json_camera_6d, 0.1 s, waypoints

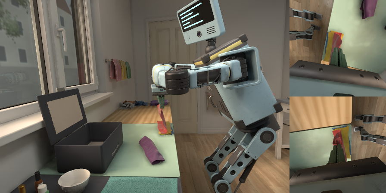R 109 31 1264, 6 100 5, 100 -5 -3, 2. L 105 60 1057, 6 97 22, -100 5 4, 2. Base. Camera 389, -5 -99 -14
{"right": {"position": [0.109, 0.031, 1.264], "rotation": [0.025, -0.050, 0.998, 0.998, -0.054, -0.027], "gripper": 0.002}, "left": {"position": [0.105, 0.060, 1.057], "rotation": [-0.024, 0.222, -0.975, -0.998, 0.054, 0.036], "gripper": 0.002}, "base": [0.000, 0.000, 0.000]}

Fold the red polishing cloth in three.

{"right": {"position": [0.121, 0.003, 1.259], "rotation": [0.038, -0.055, 0.998, 0.998, -0.047, -0.040], "gripper": 0.000}, "left": {"position": [0.119, 0.034, 1.053], "rotation": [-0.051, 0.218, -0.975, -0.996, 0.059, 0.066], "gripper": 0.000}, "base": [0.000, 0.000, 0.000]}
